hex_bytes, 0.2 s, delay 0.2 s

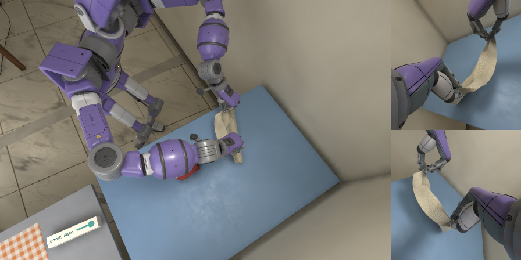R 151 847 254, 20 98 -4, 79 -14 59, 0, tips 16 30 123, 20 44 123, 5 43 124, -12 47 122. L 144 861 432, 0 100 -2, -88 1 47, 0, tips 15 -28 123, 22 -41 122, 4 -44 124, -13 -46 121. Base. Camera 1785, 1 93 36, 100 -1 0

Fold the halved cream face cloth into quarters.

8567E76BB78C7EB785FFF80080080080080080080080080080080080085A9716B07BB812662FFF800800800800800800800800800800800800800800800
